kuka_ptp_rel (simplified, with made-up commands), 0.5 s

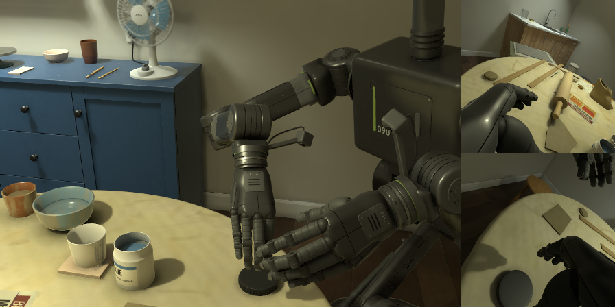R joints 76 20 -60 102 64 -77 10, 500 37 88, 0 0 -100, 50 87 0, 95, tips 15 -8 124, 21 101 126, 4 103 125, -12 102 122, -28 100 104. L joints 43 31 -4 122 42 -77 75, 571 190 218, 40 -76 -51, -90 -44 -5, 96, tips 15 12 123, 21 -106 124, 4 -106 125, -13 -107 122, -28 -104 102. Torso joints 169. Camera 932 614 586, -49 -77 -41, -84 54 0

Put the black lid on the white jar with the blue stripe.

R: PTP_REL {A1 -4.69, A2 0.65, A3 -2.17, A4 -0.87, A5 -3.79, A6 4.37, A7 -1.72}
R: GRIP(95.3)
